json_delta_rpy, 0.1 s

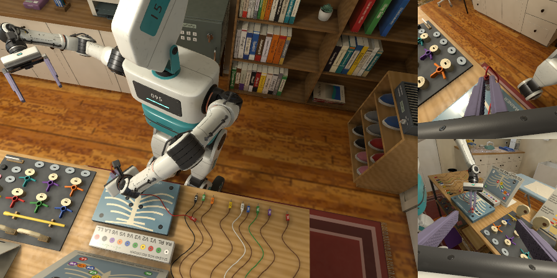R 309 -432 353, 42 79 -44, 88 -47 0, 128. L 388 -101 94, -22 -69 -69, -95 31 -1, 11. Base. Camera 639 459 1145, -48 -24 -84, -47 88 2

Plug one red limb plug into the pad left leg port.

{"left": {"position": {"x": 0.1, "y": 0.2, "z": -0.4}, "rotation": {"roll": 0.0, "pitch": 0.0, "yaw": -1.0}, "grip": 0.00}}
